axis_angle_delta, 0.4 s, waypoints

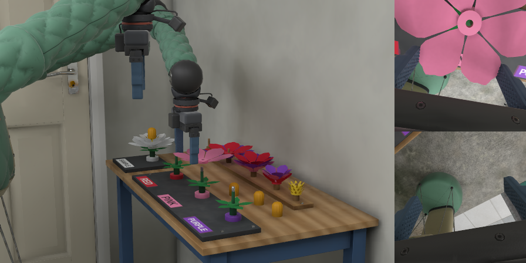R 547 -372 362, 0 0 -100, 0 -100 0, 110. L 652 -26 131, -1 1 -100, 32 -95 -1, 102. Camera 611 -1721 565, 4 98 -21, 100 -4 -1

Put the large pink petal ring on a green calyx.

right position: 0.0 0.0 0.0; rotation: -0.52 -0.84 -0.14 0.1
left position: -0.4 -1.4 -0.3; rotation: -0.23 -0.11 0.97 1.2; gripper: 9.0
